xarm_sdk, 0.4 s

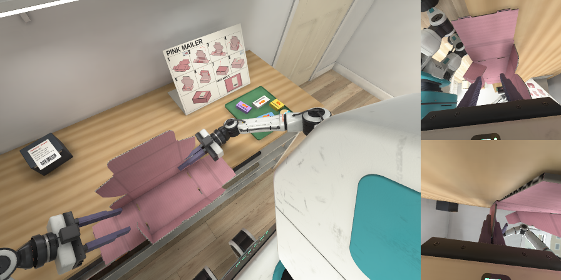R 501 -52 45, 9 97 -24, -100 10 0, 2. L 442 206 103, -7 -76 -64, 99 -10 1, 55. Base. Camera 189 92 744, 40 -38 -84, -65 -76 3
right.set_servo_cartesian([501.4, -52.1, 45.0, 179.0, 75.9, -96.6])
right.set_gripper_position(16)
left.set_servo_cartesian([441.9, 206.4, 102.6, 179.5, 50.1, 83.9])
left.set_gripper_position(362)
base.move(0.0, 0.0, 0.0)

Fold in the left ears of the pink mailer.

right.set_servo_cartesian([500.8, -51.3, 43.0, 178.0, 76.0, -97.6])
right.set_gripper_position(0)
left.set_servo_cartesian([501.4, 242.5, 78.5, 179.7, 50.1, 83.9])
